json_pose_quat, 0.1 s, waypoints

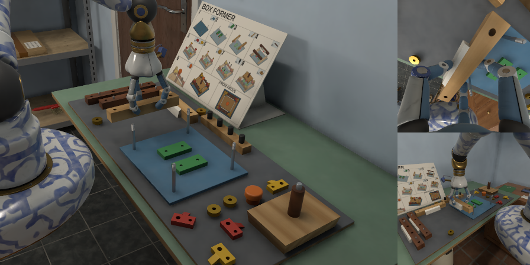R 427 153 109, 0 1 -100, 1 -100 -1, 52, tips 0 -32 147, 30 18 147, -31 18 147. Base. Camera 1 -744 609, 48 71 -51, 84 -54 3
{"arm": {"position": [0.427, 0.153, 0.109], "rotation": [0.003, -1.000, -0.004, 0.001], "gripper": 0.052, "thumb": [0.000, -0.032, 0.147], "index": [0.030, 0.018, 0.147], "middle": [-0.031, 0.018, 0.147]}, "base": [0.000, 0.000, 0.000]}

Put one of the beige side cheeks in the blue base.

{"arm": {"position": [0.433, 0.085, 0.136], "rotation": [-0.003, -1.000, -0.005, -0.002], "gripper": 0.036, "thumb": [0.000, -0.013, 0.141], "index": [0.031, 0.008, 0.146], "middle": [-0.033, 0.009, 0.146]}, "base": [0.000, 0.000, -0.001]}
